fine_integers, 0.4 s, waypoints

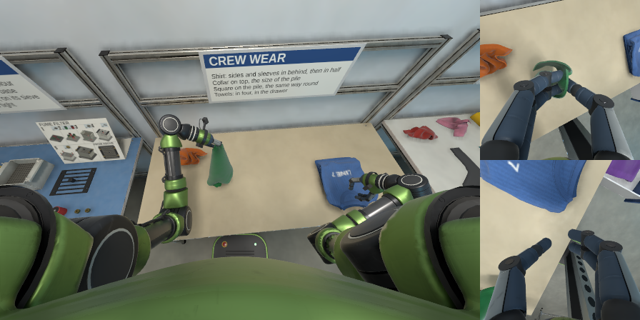R 347 -553 1088, 0 0 -100, -85 -53 0, 26, tips 0 -22 146, 12 21 147, -12 21 146. L 544 118 1201, 33 -33 -88, -35 -91 21, 0, tips 0 10 144, 12 -3 146, -12 -2 145. Base. Head 0 60. Camera 100 -1 1828, 49 0 -87, 0 -100 0
34689,-55304,108754,-27463,15241,-47,2552,0,-2186,14554,1152,2071,14651,-1151,2082,14649,54442,11784,120064,27704,-4400,5648,0,0,1028,14392,1151,-280,14565,-1151,-171,14536,0,0,0,8,10514

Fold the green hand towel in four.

34698,-55314,108747,-27446,15271,-61,2527,0,-2228,14551,1152,2112,14643,-1152,2129,14634,54609,7822,116540,27976,-5749,4548,0,0,-2082,12331,1151,2136,13068,-1152,2176,13078,18,-20,-4,11,10515
